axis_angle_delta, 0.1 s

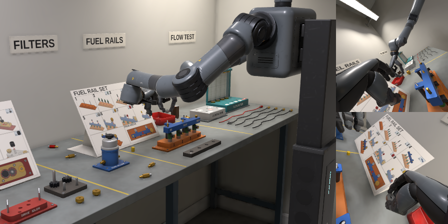R 631 -55 132, 1 0 -100, 82 57 1, 18, tips 16 28 123, 25 63 125, 6 63 124, -13 41 57. L 550 160 185, 22 -58 -78, -26 74 -62, 46, tips 17 -15 124, 26 -78 125, 6 -78 124, -13 -40 67. Base. Camera -552 1517 544, 59 -78 -21, -80 -60 0

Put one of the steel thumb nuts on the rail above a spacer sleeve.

right position: -2.2 0.1 0.4; rotation: -0.02 0.01 1.00 8.7; gripper: 0.3; thumb: 0.1 1.0 -0.3; index: -0.1 -0.7 -0.2; middle: 0.0 -0.4 -0.2; ring: 0.0 0.1 -0.1
left position: 0.0 0.0 0.0; gripper: 4.6; thumb: 0.0 0.0 0.0; index: 0.0 0.0 0.0; middle: 0.0 0.0 0.0; ring: 0.0 0.0 0.0
base: 0.0 0.0 0.0
